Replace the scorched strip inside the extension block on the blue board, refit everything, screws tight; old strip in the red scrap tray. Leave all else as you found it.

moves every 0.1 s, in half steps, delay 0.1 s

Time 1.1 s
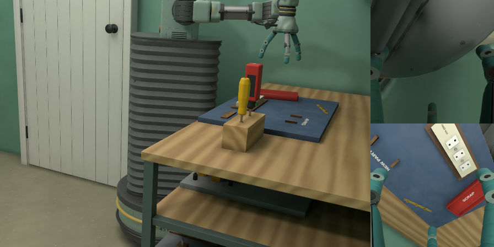C515 R592533645500600500502500600142t500418647i571541647m429541647e591494712 L508710823515599500407514534142t500582647i571459647m429459647e478585827

R498498500 L500498500
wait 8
R496494502498500500500t500501500i499500500m501500500 L500498502
R494488499493500507500t500509500i492496500m508496500 L509494511500504496500
R492480497486502516500t500512500i490494500m510494500 L523486526501508492500
R487470493473504531500t500511500i491494500m509494500 L541476548501514486500
R485458492462506540500t500508499i491495499m509495499 L557468564500520480500
R485448492453508549500t500506500i491495500m509495500 L574458573500528476500
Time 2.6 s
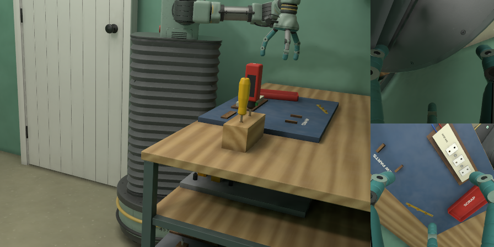C515 R591530644491599492503508600125t500430647i561535647m439535647e591496714 L512708827519598500409518538142t500582647i571459647m429459647e477584831

R485440493447510552500t500505500i491495500m509495500 L585450568497532474500
R488436497443512554500t500506500i490494500m510494500 L594440555493536473500
R492432503441512552500t500507500i490494500m510494500 L599434540491540473500
R495426509439514551500t500508500i490494500m510494500 L606424531487544473500m489497496
R500422516437514547500t500508500i490494500m510494500 L609416525485546475500m480494493
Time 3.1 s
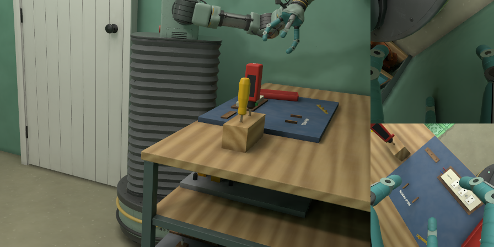C515 R587516641452576457499548587096t500440647i547527647m453527647e590509720 L530697840536593489427535559136t500582647i571459647m447462652e480579854

R502420524436516545500t500508500i491495500m509495500 L609406523484546480500m472493491
R502516502515496488500t500508500i496497500m504497500 L498500496498498500500m473495491
R497544492t500508500i496498500m503498500 L500500496m471495489
Rt500501500 Lm472497488
Rt500502500i493496499m507496499 Lm475497489
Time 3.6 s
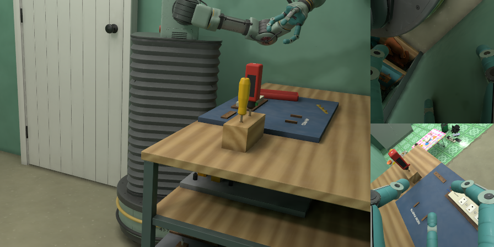C515 R587511642442563448496561579072t500452647i536521647m463521647e589513721 L534693838539590483436540565142t500582647i571459647m438456649e482577859

Rt500502500 Lm475498489
Rt500510498i488493496m513493496 Lm475499489
Rt500521496i479488492m521488492 Lm476500489
Rt500502500i504502501m496502501 Lm475500489 B499497501
Rt500497501i512507503m488507503 Lm475501488 B496490501
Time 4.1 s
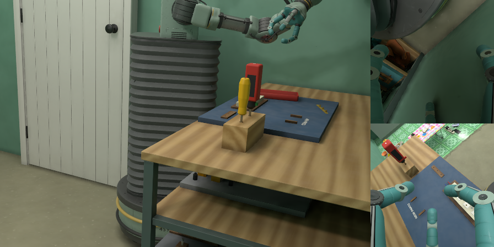C515 R586512642444565449496559580043t500463645i522513643m478513643e589512721 L534694837538591482436540565142t500582647i571459647m433456647e483577859

Lm475501488 B491480500
R493500493502500500500t500498501 Lm477502488 B486469500
Rm497502501 Lm483501491 B482458500
Lm501500500 B478450500
R497500494 Lm515502508 B475444500
